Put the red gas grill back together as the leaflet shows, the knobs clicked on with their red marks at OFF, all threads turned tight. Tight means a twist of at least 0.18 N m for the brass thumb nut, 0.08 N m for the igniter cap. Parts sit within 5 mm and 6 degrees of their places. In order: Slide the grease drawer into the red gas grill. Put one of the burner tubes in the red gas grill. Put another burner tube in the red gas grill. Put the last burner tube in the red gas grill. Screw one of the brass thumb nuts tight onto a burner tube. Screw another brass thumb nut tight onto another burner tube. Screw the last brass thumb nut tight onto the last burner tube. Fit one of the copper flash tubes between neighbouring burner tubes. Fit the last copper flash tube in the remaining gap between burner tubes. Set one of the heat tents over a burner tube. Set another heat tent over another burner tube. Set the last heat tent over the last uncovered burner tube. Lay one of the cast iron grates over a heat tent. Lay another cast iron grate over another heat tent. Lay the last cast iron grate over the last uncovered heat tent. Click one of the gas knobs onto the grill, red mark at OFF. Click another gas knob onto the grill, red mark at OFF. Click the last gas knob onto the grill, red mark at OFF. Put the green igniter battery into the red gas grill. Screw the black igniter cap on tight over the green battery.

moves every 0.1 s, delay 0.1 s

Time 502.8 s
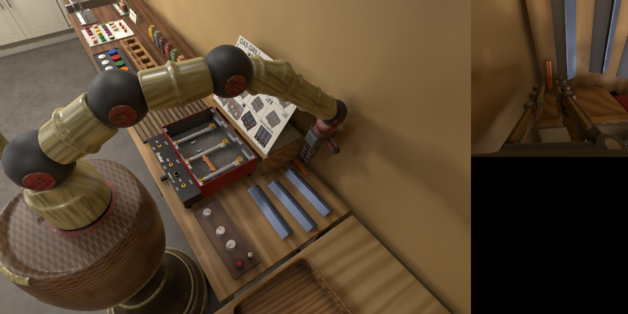C552 R574713415496599515411503455020e494584372

R496529505
R497515503
hold
hold
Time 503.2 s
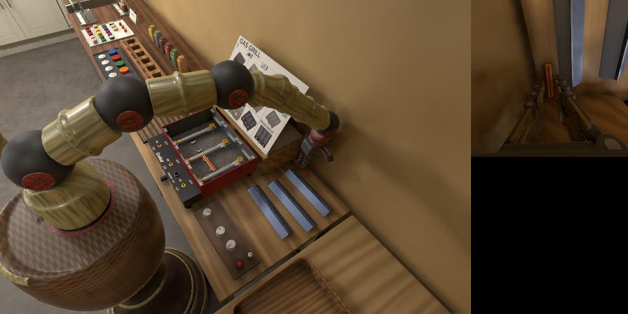C552 R574724417497599516411504455020e495594374

hold
Re506506502
R499498500
hold
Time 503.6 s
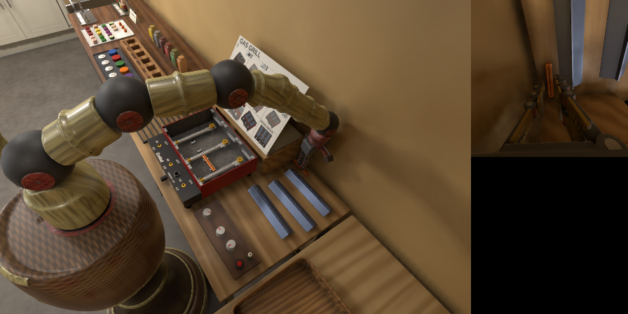C552 R574724417497599516411505455020e496594374

hold
hold
R498497500
R497496500
hold
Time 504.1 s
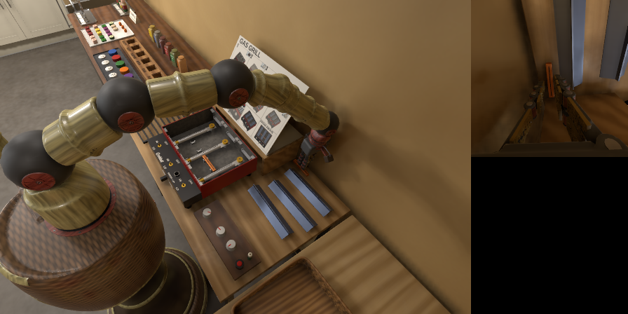C552 R574724417497599516411505455020e496593374

R497497501
hold
R498498500
hold
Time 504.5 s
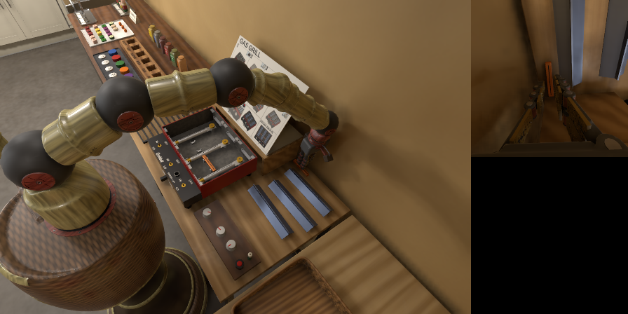C552 R574724417497599516411505455020e496593374

R498498500500499500500
R497501502500498500500
R496503503500497500500
R497505503
R498506502
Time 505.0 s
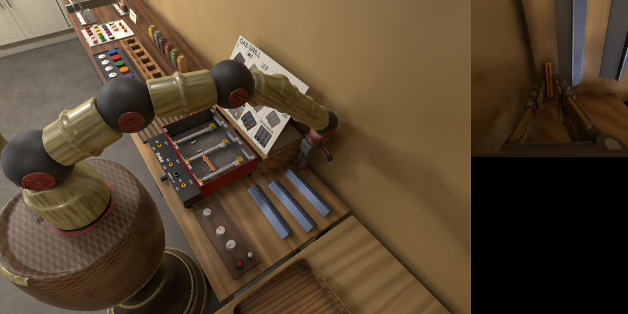C552 R573725418496599516412504453020e496594375

R498510502
R498513502
R498512502
R498508502
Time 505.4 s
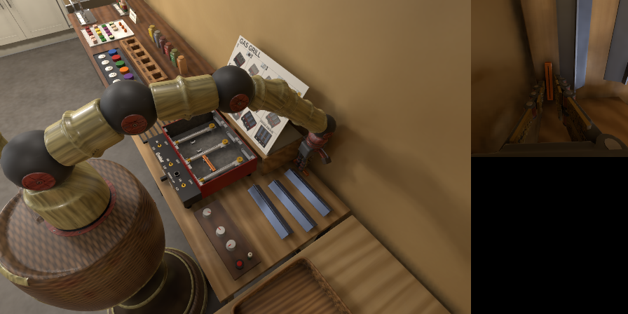C552 R573730419496599516412504453020e496598375

R498504501
R497502501500500499487
hold
R498498500
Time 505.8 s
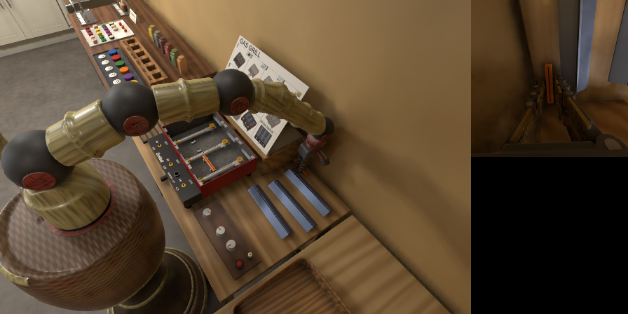C552 R573733419497599516412505453020e496601376

hold
hold
hold
hold
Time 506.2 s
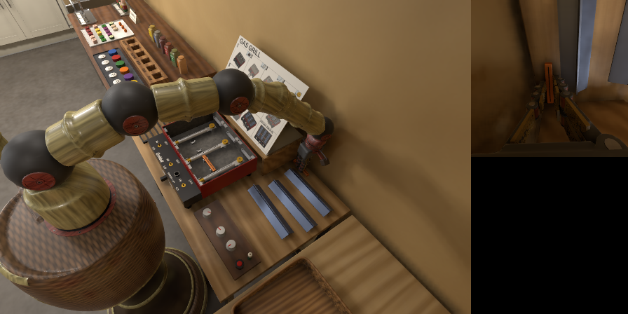C552 R573733419497599516412505453014e496600376

hold
hold
hold
hold
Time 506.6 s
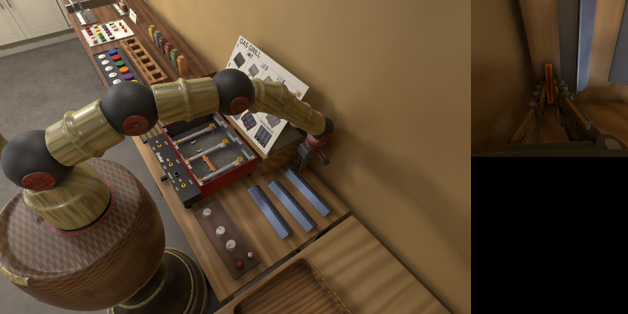C552 R573733419497599516412505453013e496600376

hold
R499480497
R499460494
R501438491
R499431488
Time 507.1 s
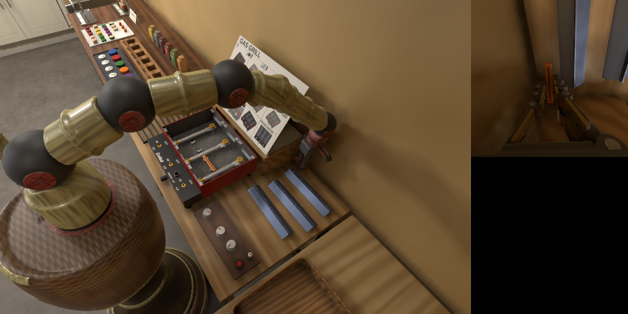C552 R573724418498599516412506453013e495594375

R501425487
R501423487
R501422487
R500422487
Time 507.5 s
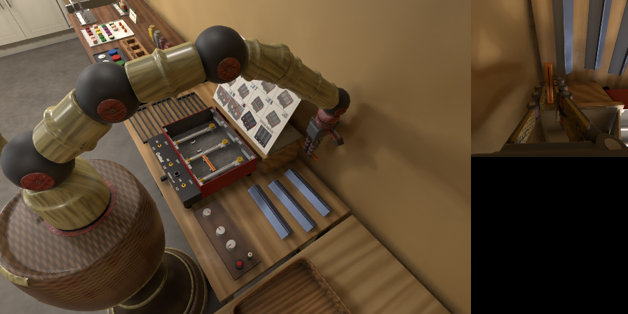C552 R574695413498599516412506453013e491573371

R495425487
R487429486
R472437483500500501500
R456445481
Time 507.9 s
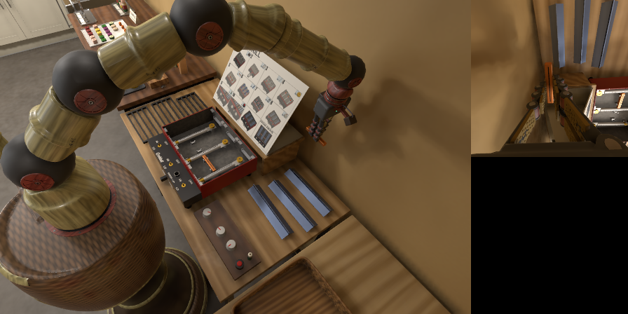C552 R571667408498599516412506453013e484555366

R441458481
R432467482
R427479485
R425486487
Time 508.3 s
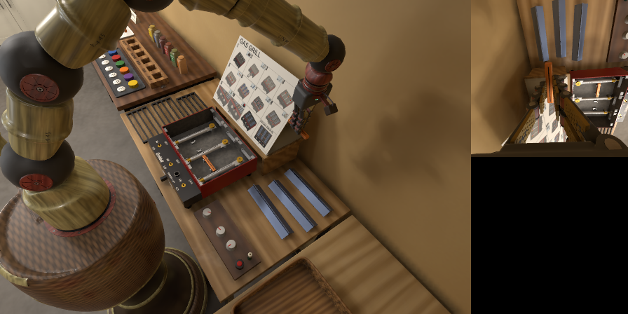C552 R549652400498599517412506453013e466533359

R423494490
R423498492
R422504495500499502500
R422507498500498501500
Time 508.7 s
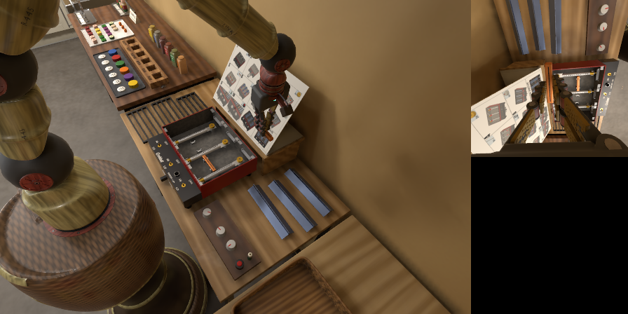C552 R519650396498599516412506453013e445519354

R423512502
R424515506500498501500
R426519512
R429522517500498501500
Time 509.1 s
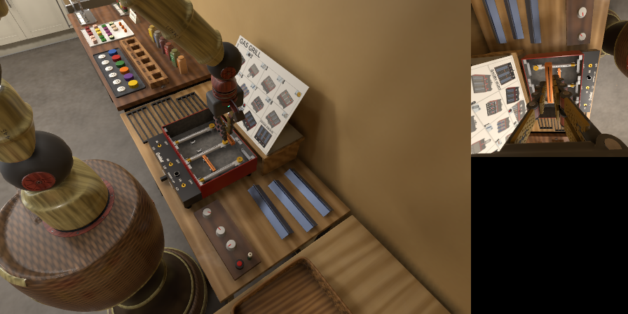C552 R489656397498599516413506451013e427513351

R434527525500498501500
R440532533
R451537542501498502500
R462541548
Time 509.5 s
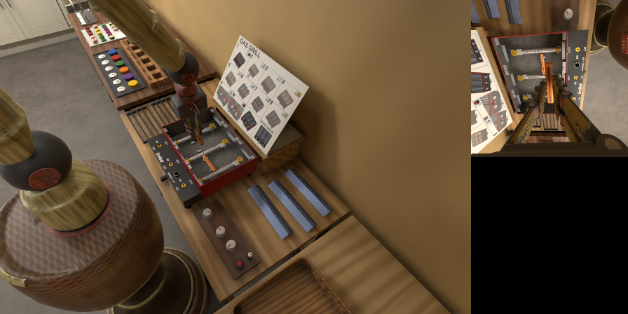C552 R464667407497599515414505450013e420513355

R477545553
R488549554
R499552551
R504553545
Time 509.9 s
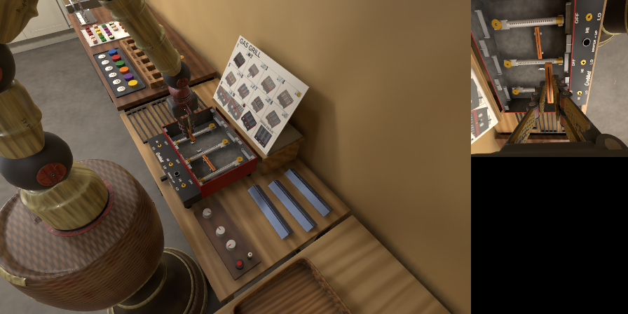C552 R455686428496599515414504448013e427523375

R504552531
R502548519
R500538508
R500526504
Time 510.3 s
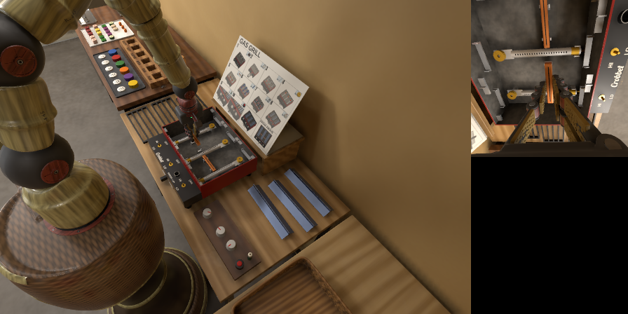C552 R456707440495599515414504448013e435541393

R500513502
hold
hold
hold
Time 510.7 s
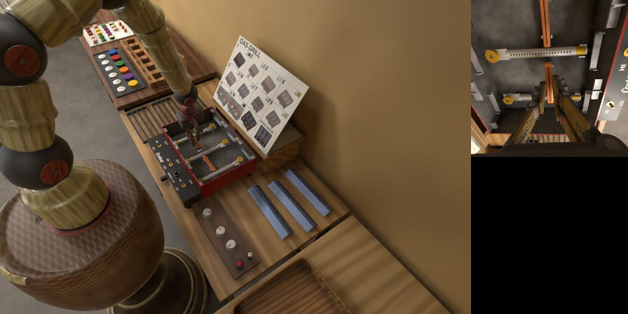C552 R456712441496599516414505448013e436547396

hold
R501499498
R502499497
hold
R501499498
hold
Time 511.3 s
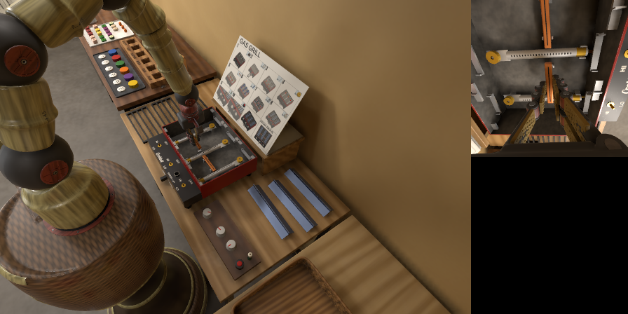C552 R457712441496599516414505448013e436547395

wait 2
R499501499500499500500
R499504500
R499506499500499499500
R500506499
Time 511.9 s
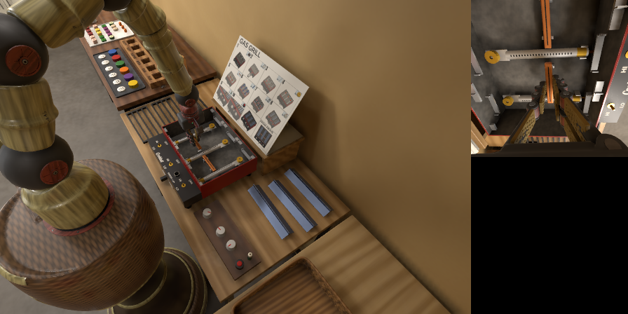C552 R457713441496599516415505448013e437548396

R500506499
R500506499
R500505498
R500503498
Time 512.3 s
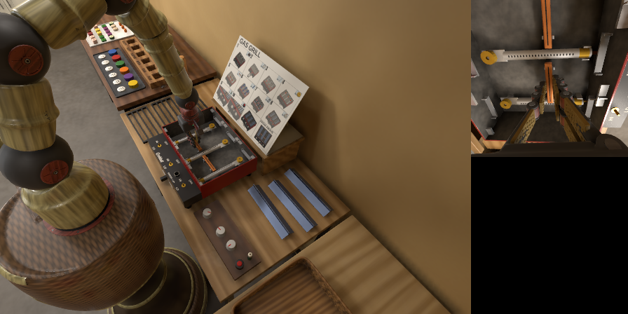C552 R457717441496599516415505447013e437551397

hold
hold
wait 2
R499500498500501501500
R499502498
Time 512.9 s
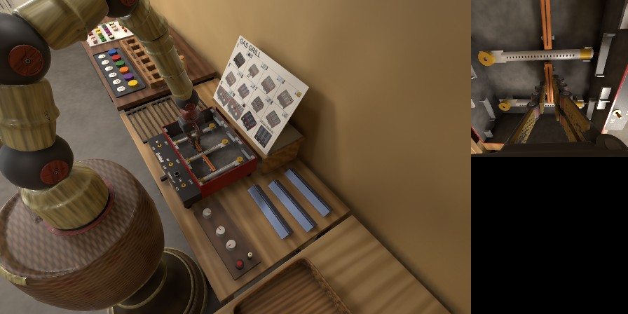C552 R457718441497599516415505447013e437552397

R500505498
R500504498
R500502499
R500500499
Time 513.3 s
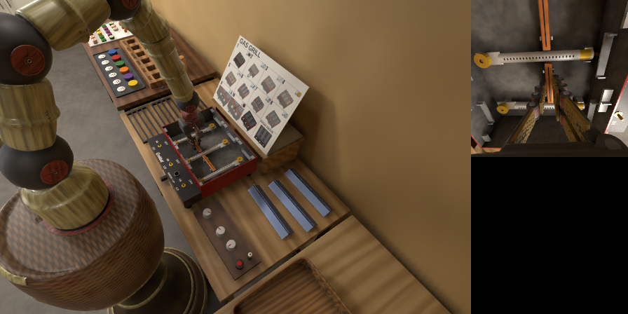C552 R456720441496599516415504448013e438554398

hold
hold
R500500499501500500510
Re506499511
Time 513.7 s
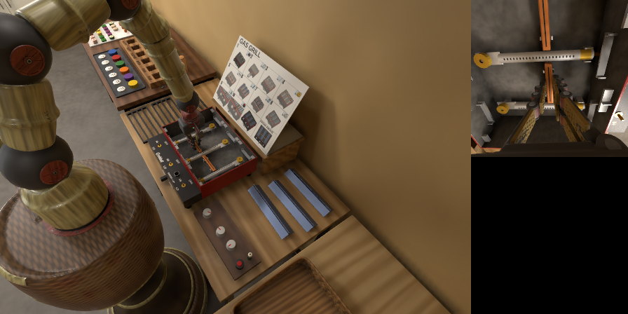C552 R456720441496599516415505448013e438554398

hold
Re506499512
Re505500510
Re505498510
